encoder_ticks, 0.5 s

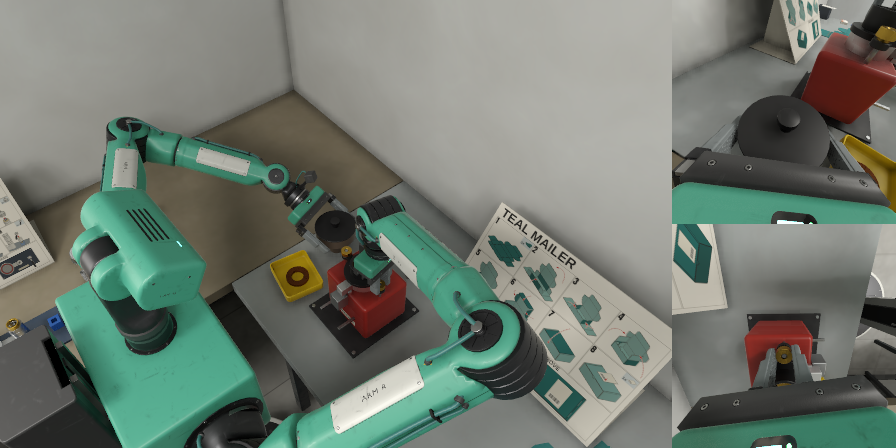R joints 124 21 -115 110 -63 70 158, 488 -35 177, 0 0 -100, -98 -17 0, 23. L joints 83 70 -103 113 135 -26 -65, 552 213 62, 30 -81 -50, -94 -34 0, 110. Torso joints 590. Base. Camera 62 -536 1142, 36 55 -76, 80 -59 -5
3455,2282,741,3299,1332,2849,3841,23,2995,2844,877,3338,3585,1752,1305,110,590,0,0,2048

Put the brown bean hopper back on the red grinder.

3456,2278,741,3296,1333,2849,3850,38,2994,2844,878,3338,3586,1752,1305,99,590,0,0,2048
